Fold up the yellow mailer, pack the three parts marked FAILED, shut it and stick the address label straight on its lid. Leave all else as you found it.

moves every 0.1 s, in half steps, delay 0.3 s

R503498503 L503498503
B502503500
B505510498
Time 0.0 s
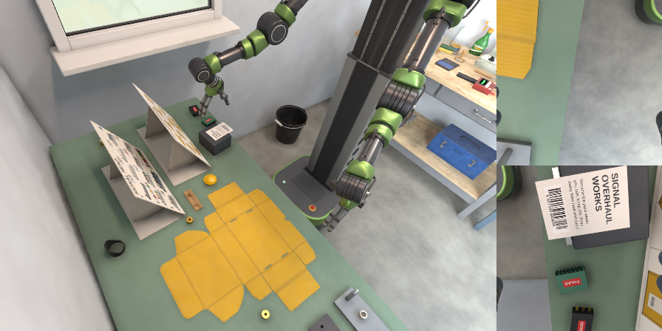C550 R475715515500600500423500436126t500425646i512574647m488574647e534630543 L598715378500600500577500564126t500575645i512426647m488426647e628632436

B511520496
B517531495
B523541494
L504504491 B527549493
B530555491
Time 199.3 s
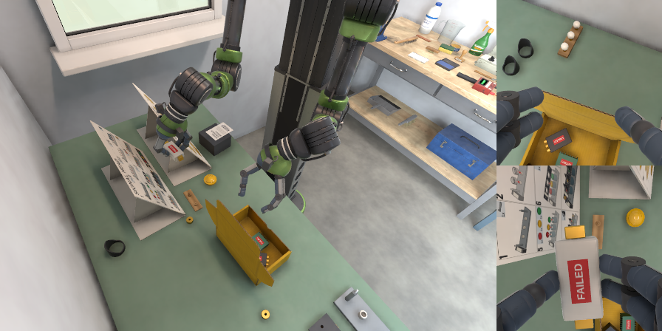C550 R454666400489599513574500567029t500477645i512523646m488523646e490649481 L516657351462577448419500559059t500539645i512462646m488462646e579658440

B479569478
B480568478
B480567478
B481565479
B481563481
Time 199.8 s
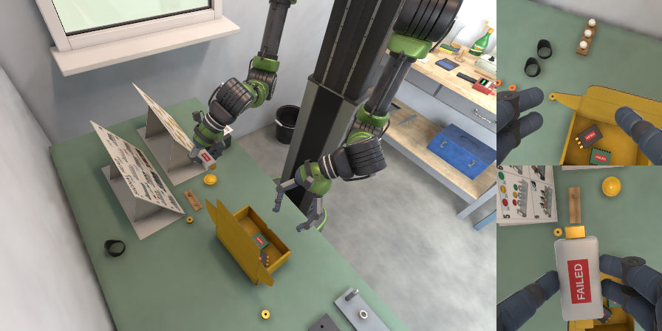C550 R483666392489599514580500560029t500477645i512523646m488523646e528649469 L541657338457576452425499566059t500539645i512462646m488462646e613658419

B483559482
B483554483
B485549484
B487543486
B489537488
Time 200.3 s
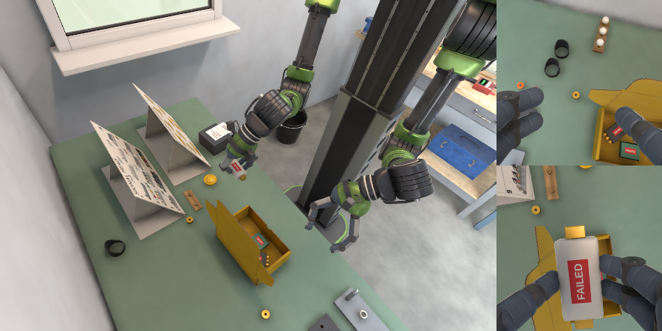C550 R505666384490598514584500555029t500477645i512523646m488523646e555649458 L559657326454577455430499571059t500539645i512462646m488462646e636658402

B491530490
B492524492
B495517495
B497510497
hold
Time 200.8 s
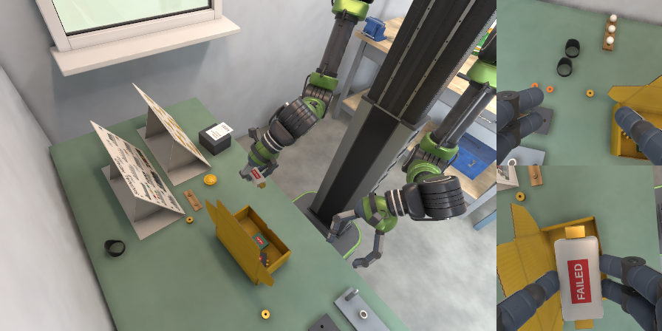C550 R517666379491598515586500552029t500477645i512523646m488523646e568649451 L569657319452577457432499574059t500539645i512462646m488462646e648658393

hold
hold
hold
hold
hold
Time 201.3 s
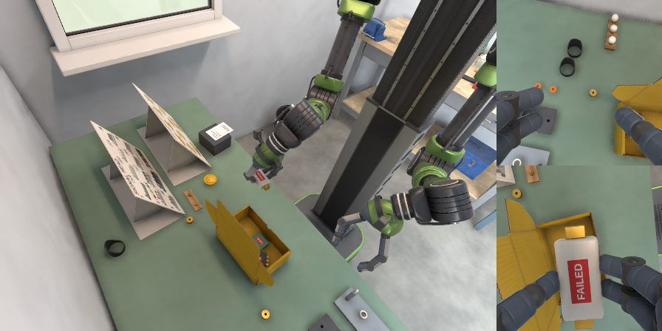C550 R519666378491599515586500551029t500477645i512523646m488523646e573649449 L570657318452577457433499574059t500539645i512462646m488462646e651658390

R502502501 L502502501
R501514504e498514499 L501514502e498516499
R499534504e498532499 L499532504e498534499
R499552504e500550500 L499552504e500550500
R499564502e500558500 L499564504e501558502
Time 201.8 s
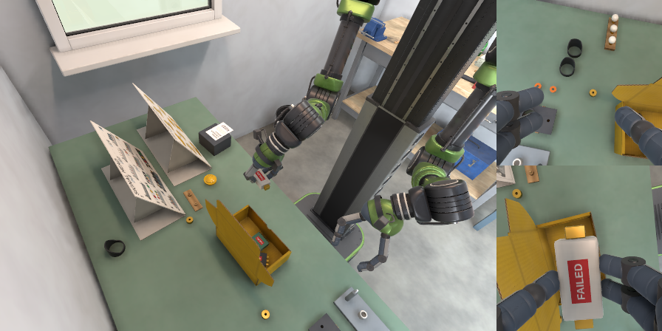C550 R519666378491598515586500551029t500477645i512523646m488523646e573649449 L571658317452576457433499574059t500539645i512462646m488462646e652658390

R501566502e500560500 L501566502e501560502
R502560501e500560500 L502562501e500560500
R502546501e497556495 L502548501e497558495
Re497540495 Le496542493
R501512502 L501512504
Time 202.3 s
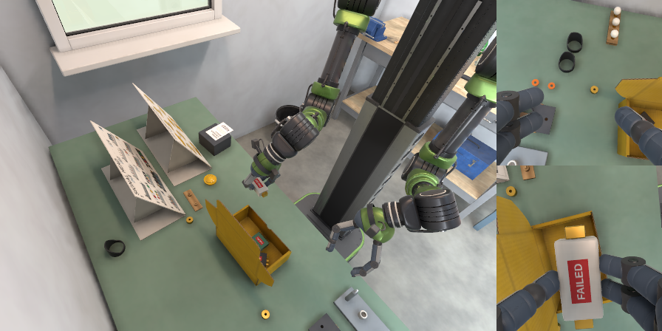C550 R519676378491599515586500551029t500477645i512523646m488523646e573657450 L570668318452577457433499574059t500539645i512462646m488462646e652666391

hold
hold
hold
R499508504
R491550498500496500500
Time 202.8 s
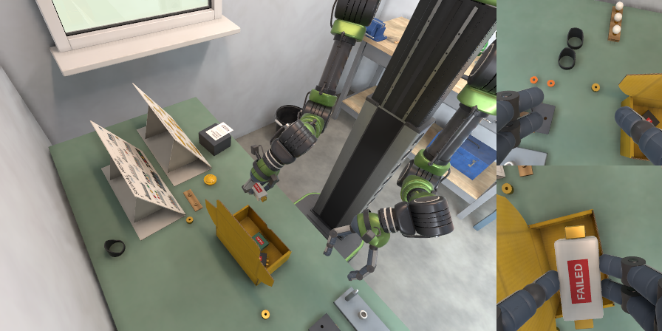C550 R519681378491599515586500551029t500477645i512523646m488523646e573664449 L570673318452577457433499574059t500539645i512462646m488462646e651673390

R481600493500490500500
R474642486500486500500
R469662485500486500500
R467670486498488501500
R467672486498488501500
R467674486498486501500
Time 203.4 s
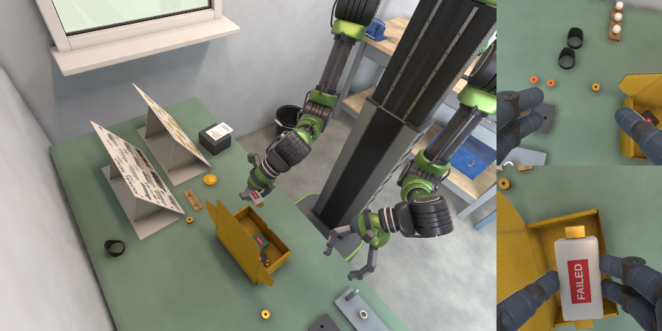C550 R516695376491598515584500555029t500477645i512523646m488523646e573666453 L570673318452577457433499574059t500539645i512462646m488462646e651674390

R469670485498484501500
R478656489
R488638495
R496614499
R501594502
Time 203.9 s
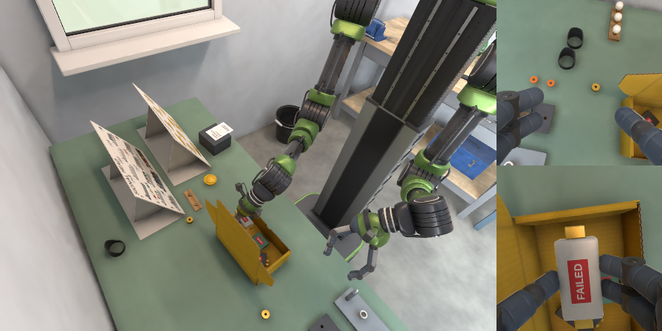C550 R510728373490598515579499562029t500477645i512523646m488523646e571665451 L570673318452577457433499574059t500539645i512462646m488462646e651674390

R501574502
R502554501
R502538501
R501524502t500511496i500492497m500490497
Rt500504499i500497499m500496499
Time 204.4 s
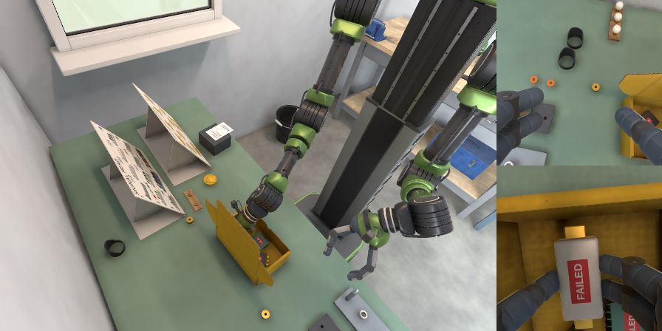C550 R509748373489598514577500563029t500477645i512523646m488523646e568662447 L570673318452577457433499574059t500539645i512462646m488462646e651674390

Rt500499500i500501500m500501500
Rt500498500i500502500m500502500
Rt500497500i500503500m500503500
Rt500497500i500503500m500503500
Rt500497500i500502500
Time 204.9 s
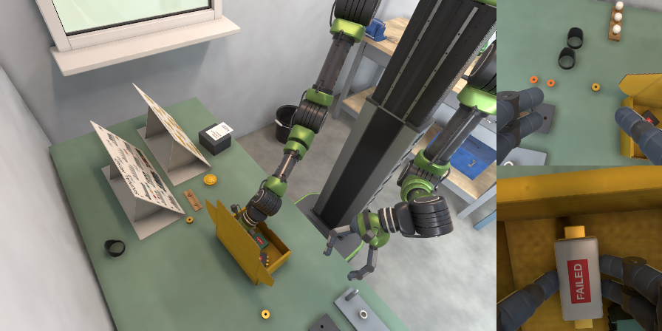C550 R509753373489598513577500563031t500476645i512524646m488524646e567661445 L570673318452577457433499574059t500539645i512462646m488462646e651674390

hold
Rt500498500
Rt500498500
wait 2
R501496502
R501486502t500499500
R501470502
R501440502
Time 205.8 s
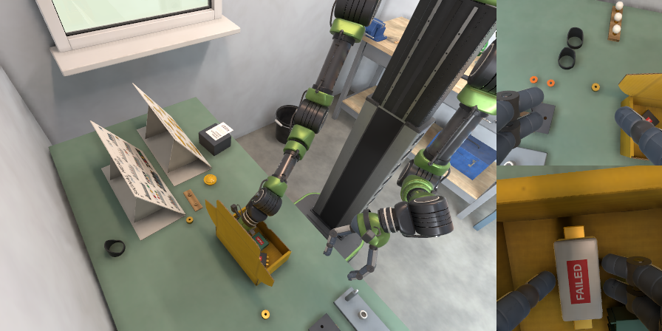C550 R509753373489598513577500563039t500471646i512527646m488528646e567661445 L570673318452577457433499574059t500539645i512462646m488462646e651674390

R501410502
R501382502
R503372503
R503398503
hold
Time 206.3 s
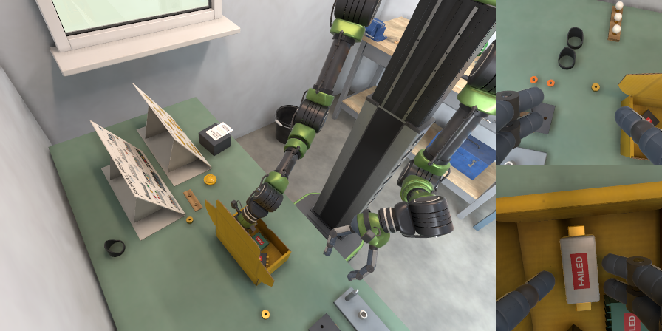C550 R509744373489598513577500563040t500471646i512527646m488528646e569663448 L570673318452577457433499574059t500539645i512462646m488462646e651674390

Rt500501500
hold
R501496502
hold
R501496504497504497500t500496500i500505500m500505500 L497498505498502499500t500496500i500504500m500504500
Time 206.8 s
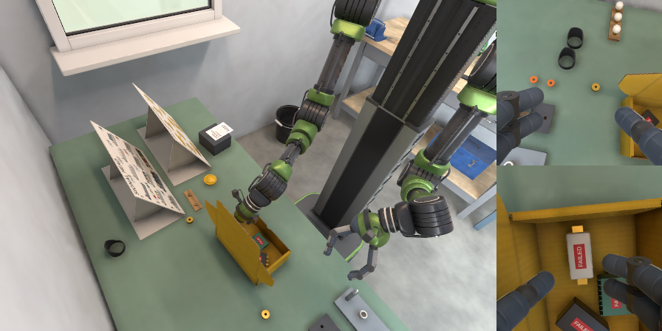C550 R509729373489598513577500563040t500471646i512527646m488528646e571665452 L570673318452577457433499574059t500539645i512462646m488462646e651674390

R496496507487520483500t500489500i500512500m500511500 L477500516483518490500t500495500i500505500m500505500
R493494512475538467500 L452504531468534480500t500495500
R488494518465556455500m500507500 L424506549453550473500t500499500i500500501m500500501
R487492520459564449500t500497500 L401508564448556468500t500496499i500503500m500503500
R485492523458568445500t500498500 L383510575446560467500t500498500m500503500
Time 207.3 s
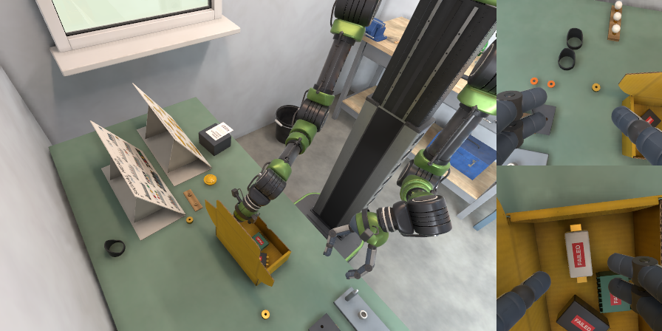C550 R509729373493599511580499560052t500465646i512534646m488534646e570665452 L569673318452576456436504577052t500535645i512466646m488465646e651673390

R486492524460570444500t500499500 L373510582444560467500t500497500
R486492526462570444500 L368510585446560467500t500500501
R489492528464572443500 L364510586446560467500
R487490530464572443500 L362510587446560467500
R488490532466572443500 L364512586446560467500
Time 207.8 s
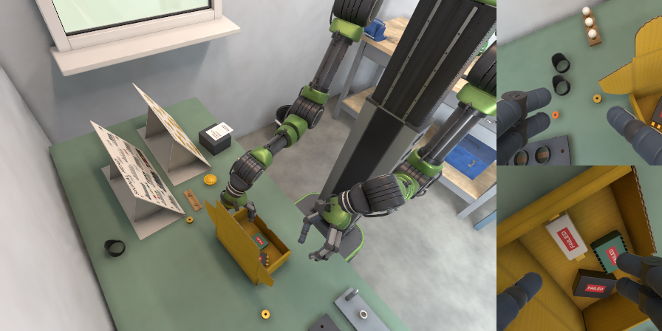C550 R507728376525595482595480525062t500460646i512539646m488538646e566665457 L549675330450570449471542586046t500532645i512469646m488468647e643672389

R488490532469572444500 L369510583446560467500
R490490532470572442500 L378510578446560467500
R490488532470574442500 L394508570444560467500
R490490534472574441500 L409510555446558469500
R490488534474572441500 L424522525461544477500
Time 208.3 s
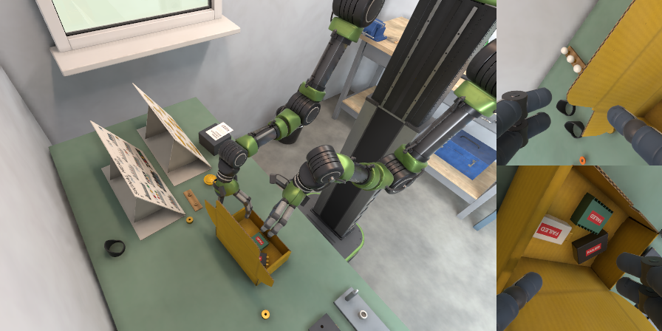C550 R505725381540572443582444487062t500460646i512539646m488538646e564668466 L521677347443562446518574565046t500533646i512469646m488469647e624667390

R492490533476572440500 L436538494t500499499
R492490531477572438500 L456560483488512495500t500495499i500502500m500503500
R492490531477570438500 L477574483494504502500t500496500i500503500
R491488529479570435500 L494582493493502506500t500496500i500504500m500505500
R492488531479570435500 L506578500489500513500i500502500m500502500
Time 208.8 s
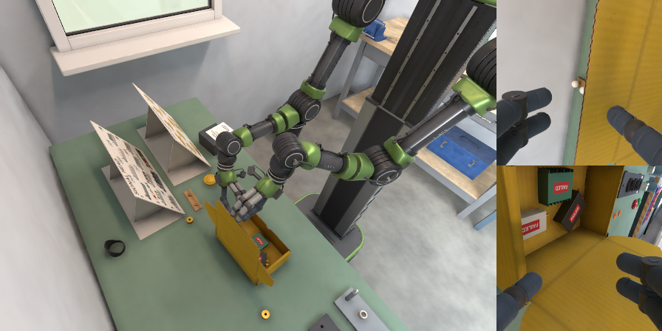C550 R503723386530548417547417469062t500460646i512539646m488538646e566670472 L506681352437557447543582537046t500532646i512469646m488469647e615663392

R491486529480568433500 L509560504479500528500t500494498i500504499m500505499
R491488529481566430500 L510540506466500542500
R491486527481566430500 L510524506455500556500t500495499i500505499m500505499
R490488525483564428500 L512522507448500561500t500496499
R487488522483562428500 L514522507445500564500t500495499i500507499m500508499
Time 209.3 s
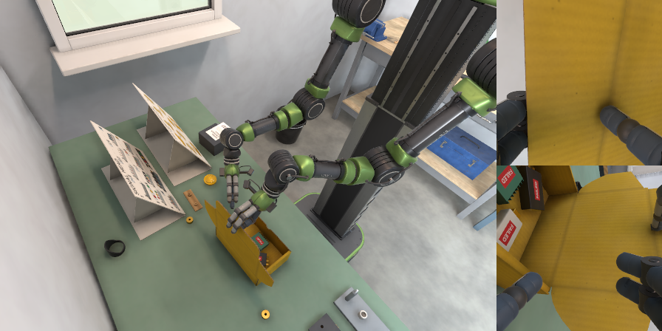C550 R500721391504528404494404472062t500460646i512539646m488538646e572672478 L504695350433548443537588530035t500525644i512472646m488473646e618665393

R487488520484560426500 L517522508445500566500i500508499m500509499
R486488518484558426500 L518520512447502564500t500496499
R486488516484554426500 L519518518451504559500t500496499i500508499
R487488514484552424500 L531528529466506542500
R487488514483550422500 L542544542481506524500i500505499m500506499
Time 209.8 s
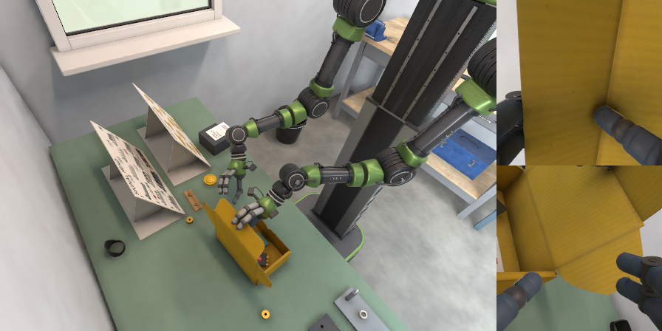C550 R497718396475522406444417496062t500460646i512539646m488538646e578673482 L506696351425498434499600498032t500521643i512472646m488472646e632671398

R487486512483548420500 L549554545497504505500t500501500i500501500m500502500
R484486510482546418500 L546554541508502492500i500499500m500499500
R481488507482544416500 L538550533513500486500t500503501i500498500m500498500
R481490505482542416500 L532548527516500481500
R484492502486532433500 L527550522518498481500t500502500i500502499m500501499
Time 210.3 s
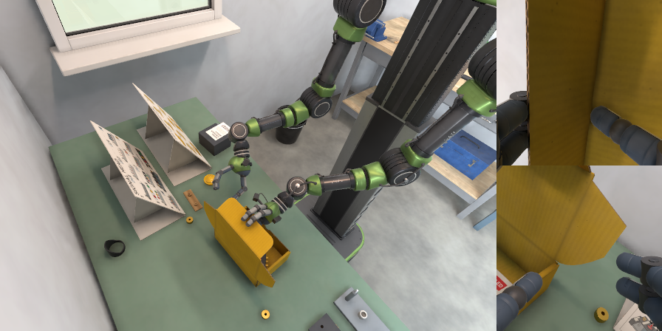C550 R494716398457530415415456527062t500460646i512539646m488538646e580674484 L512702357426472439478596482027t500519643i512474646m488474646e637672400

R492496500491520457500 L524548519517498479500t500505500i500500499m500500499
R498498501 L518538512514500484500t500505500i500500499m500500499
hold
Li500504499m500504499
Li500506499m500506499
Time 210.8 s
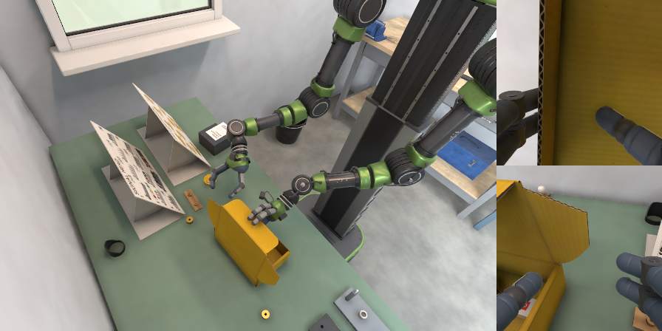C550 R490715399455543422413499549062t500460646i512539646m488538646e579674483 L517711361424486437489599492041t500523643i512466646m488465647e643673401

L502502499499498498500m500507499
Li500507499m500508499
Li500508499m500509499
hold
Li500508499m500509499
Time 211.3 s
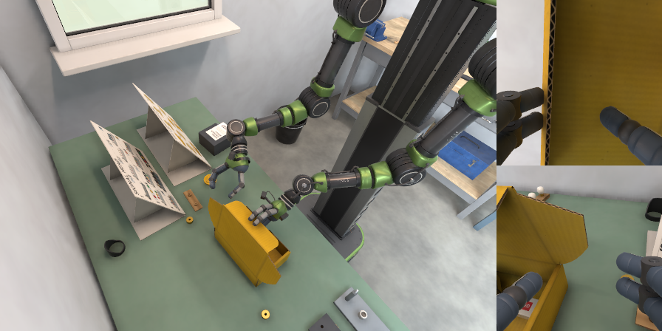C550 R491715399455543422414501550062t500460646i512539646m488538646e579674483 L518713362423490437492600494044t500526643i512464646m488464646e644673401

Li500508500
R502498499 Lm500508499
hold
hold
R502498499
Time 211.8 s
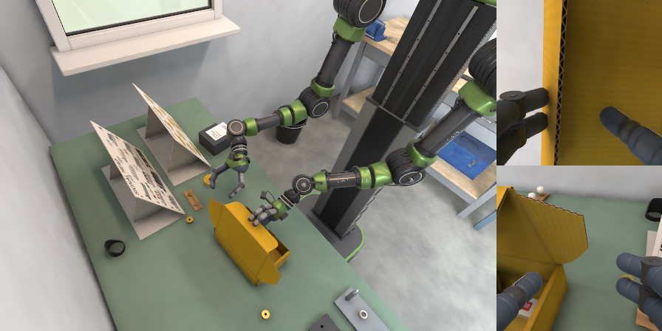C550 R491715399455543422414501550062t500460646i512539646m488538646e579674483 L518713362423490436492600494041t500526643i512468646m488468646e644673401

L504500501t500509501i500499500m500501500
L510496506t500512502i500494500m500496500
L521494515t500511502i500493500m500495500
L539494529t500507501i500494500m500496500
L560496540i500496500m500498500
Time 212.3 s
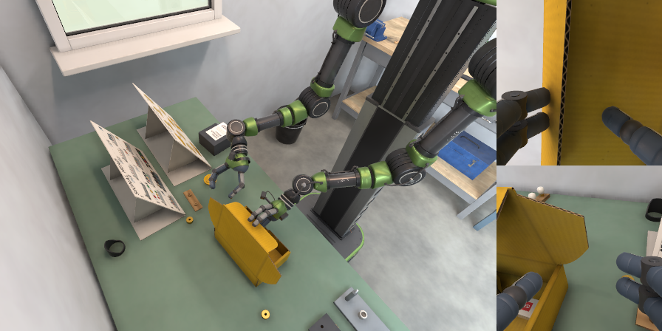C550 R491715399455543422414501550062t500460646i512539646m488538646e579674483 L518713362423490436493600494046t500530644i512467647m488467647e644673401

L589496538i500497500
L600498525509500502500
L586498498531498508500
L560498469556498516500i500502500
L539498446574498520500i500503500m500501500
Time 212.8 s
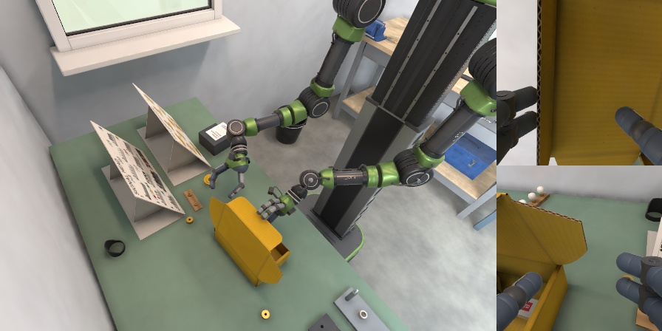C550 R490715399455543422414501550062t500460646i512539646m488538646e579674483 L527713368423491437493600494063t500539645i512458647m488459647e652674402

L533500431580500522500
L533498421583500523500
L535498414583498525500
L538498409585498525500
L537496407586498527500
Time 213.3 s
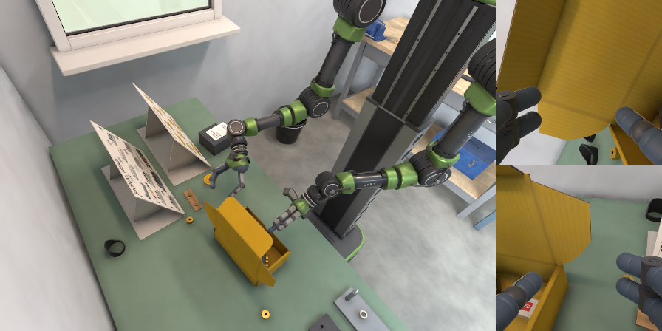C550 R491715399455543422413501550062t500460646i512539646m488538646e579674483 L538714361424509436485594531062t500540645i512460647m488461647e666674402

L537496405586500527500
L533496408584500527500
L533496413584500527500
L530494419584500527500
L528496428586500527500
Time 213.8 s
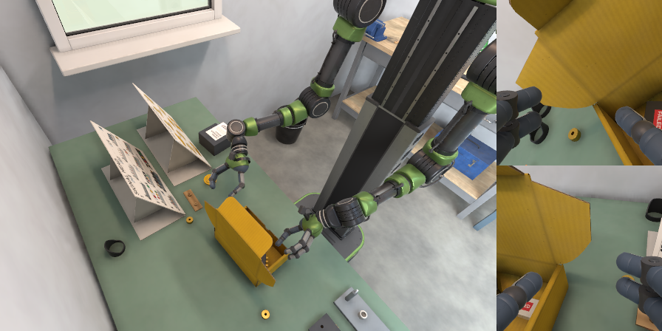C550 R491715399455543422413501550062t500460646i512539646m488538646e579674483 L545715343422531446472560575061t500540645i512461647m488461647e667674406

L524494442577500523500
L517496462552500515500
hold
L505498495511500503500
hold
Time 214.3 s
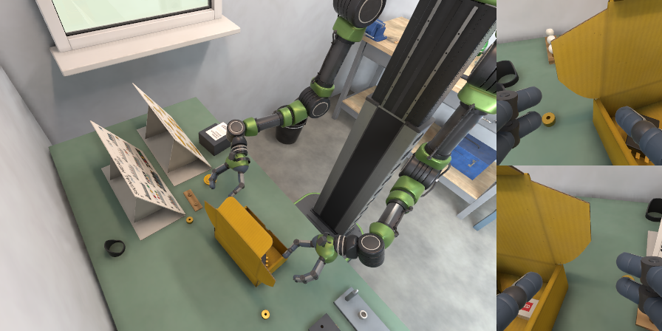C550 R491715399455543422414501550062t500460646i512539646m488538646e579674483 L550715329415542468467505594061t500540645i512461647m488461647e656674397

hold
hold
R496500468501498502500 L474500503498496501500
R487500435499496502500 L446500500
R469500407 L416500487
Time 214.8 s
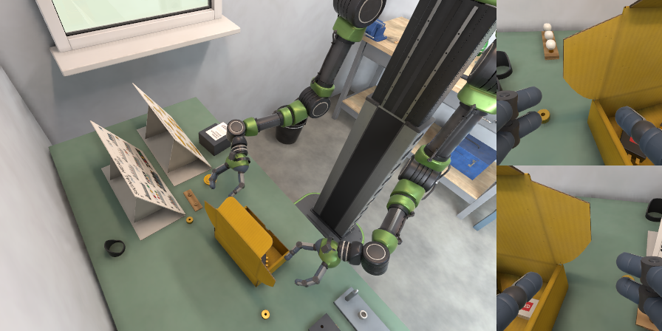C550 R491715399455543422414501550062t500460646i512539646m488538646e579674483 L550715328415543470467500594061t500540645i512461647m488461647e655674396

R452498399 L401500471
R449498410 L405500463
R458498426t500501500i500500501m500499500 L421498469t500499500
R481498445t500504499i500497500m500497500 L445496488t500496500i500503500m500503500
R502496462t500503500i500497500 L464496505t500497500
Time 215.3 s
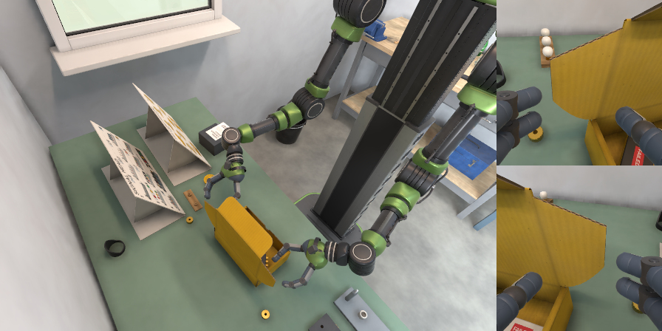C550 R485715384456542421413500549062t500460646i512539646m488538646e568671476 L536716325415542468465501594061t500540645i512461647m488461647e647673388

R514496476t500505500i500496500m500496500 L478496518501498502500t500496500i500503500m500503500
R519496485500506500500t500510498i500492499m500492499 L487496520501492502500t500491499i500507499m500507499
R521500494500532500500t500516497i500488498m500487498 L498500523500468500500t500498500i500502500m500502500
R527500501500560500500t500515496i500488498m500487498 L507502525500440500500t500495499i500504499m500506499
R531500508500578500500t500514497i500489498m500487498 L512500530500424500500t500492498i500506499m500509499
